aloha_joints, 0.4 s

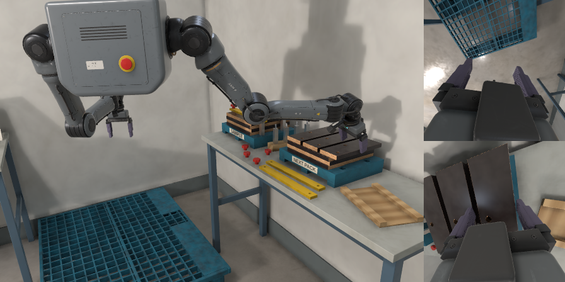R joints 19 29 86 62 -19 -74 -7, 269 -847 995, 38 -26 -89, -85 -49 -22, 94. L joints 17 -1 -5 86 3 -102 2, 525 213 977, 0 0 -100, 0 -100 0, 94. Torso joints 612. Base. Camera -1071 -361 1501, 94 7 -34, 6 -100 -5
[0.288, -0.012, -0.082, 1.498, 0.055, -1.786, 0.028, 1.00, 0.335, 0.504, 1.495, 1.082, -0.331, -1.298, -0.117, 1.00, 0.612, 0.000, 0.000, 0.000]

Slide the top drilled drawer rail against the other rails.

[0.289, -0.012, -0.082, 1.497, 0.055, -1.786, 0.028, 1.00, 0.350, 0.469, 1.450, 1.115, -0.314, -1.297, -0.092, 1.00, 0.612, 0.000, 0.000, 0.000]
